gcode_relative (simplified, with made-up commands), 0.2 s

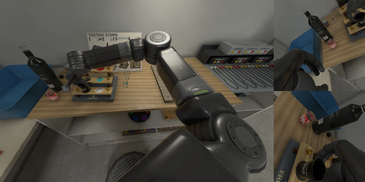R 576 -9 113, 24 -24 -94, 75 67 2, 41, tips 15 17 124, 24 74 126, 6 74 125, -10 43 56, -22 42 51. L 401 298 236, 9 -2 -100, -96 26 -9, 26, tips 15 -26 125, 24 -67 126, 6 -67 125, -10 -40 66, -22 -39 59. Base. Head -34 46. Camera 81 -44 494, 54 -39 -74, -57 -82 3

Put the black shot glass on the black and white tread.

T1 G91 G1 X-0.1 Y0.5 Z-3.9 A0.0 B0.0 C0.0 S26.5
T2 G91 G1 X0.2 Y-0.3 Z0.0 A0.0 B0.0 C0.0 S26.1
